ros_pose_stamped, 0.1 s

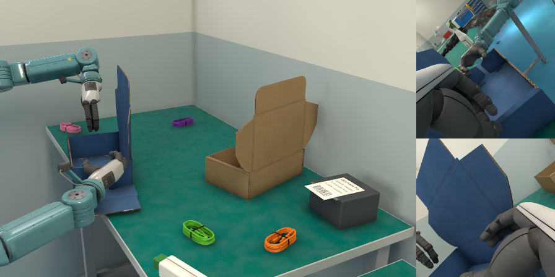R 544 153 879, -22 97 -5, 96 23 15, 53, tips 19 13 125, 21 81 125, 5 82 125. L 526 379 899, 1 -18 -98, -8 98 -18, 7, tips 16 -33 124, 21 -57 125, 4 -53 126. Base. Camera 551 -1036 1374, 22 91 -35, 97 -23 0
right_pose: {position: {x: 0.5437, y: 0.1534, z: 0.8791}, orientation: {x: -0.408, y: -0.598, z: -0.468, w: 0.507}}
right_gripper: {position: 0.0533}
right_thumb: {thumb_x: 0.0191, thumb_y: 0.0132, thumb_z: 0.1247}
right_index: {index_x: 0.0210, index_y: 0.0812, index_z: 0.1250}
right_middle: {middle_x: 0.0049, middle_y: 0.0819, middle_z: 0.1247}
left_pose: {position: {x: 0.5260, y: 0.3793, z: 0.8988}, orientation: {x: -0.042, y: 0.995, z: -0.089, w: 0.003}}
left_gripper: {position: 0.0068}
left_thumb: {thumb_x: 0.0155, thumb_y: -0.0333, thumb_z: 0.1241}
left_index: {index_x: 0.0212, index_y: -0.0568, index_z: 0.1254}
left_middle: {middle_x: 0.0038, middle_y: -0.0534, middle_z: 0.1257}
base: {forward: 0.0000, left: 0.0000, turn_left: 0.000}

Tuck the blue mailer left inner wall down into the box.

right_pose: {position: {x: 0.5437, y: 0.1530, z: 0.8757}, orientation: {x: -0.408, y: -0.599, z: -0.468, w: 0.507}}
right_gripper: {position: 0.0542}
right_thumb: {thumb_x: 0.0148, thumb_y: 0.0123, thumb_z: 0.1245}
right_index: {index_x: 0.0209, index_y: 0.0812, index_z: 0.1250}
right_middle: {middle_x: 0.0044, middle_y: 0.0818, middle_z: 0.1247}
left_pose: {position: {x: 0.5269, y: 0.3790, z: 0.8888}, orientation: {x: -0.042, y: 0.995, z: -0.089, w: 0.003}}
left_gripper: {position: 0.0000}
left_thumb: {thumb_x: 0.0147, thumb_y: -0.0365, thumb_z: 0.1240}
left_index: {index_x: 0.0212, index_y: -0.0518, index_z: 0.1254}
left_middle: {middle_x: 0.0038, middle_y: -0.0511, middle_z: 0.1255}
